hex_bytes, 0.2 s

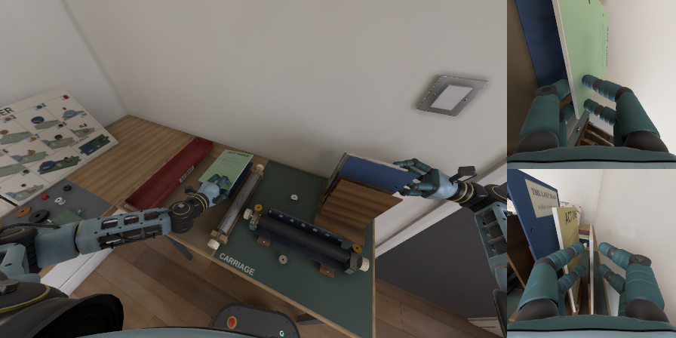R 421 391 342, -90 -1 44, 43 -17 88, 18, tips 19 -17 131, 19 17 131, -19 17 131, -19 -17 131. L -105 518 413, 43 33 84, 7 -94 33, 0, tips 19 -5 125, 19 -19 134, -19 -17 134, -19 -4 120. Base. Camera 586, 0 74 68, 100 0 0

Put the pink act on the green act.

7FD801839800800800D6A8008008008008008008008008008008008008087EE80680480880CFFF800800800800800800800800800800800800800800800
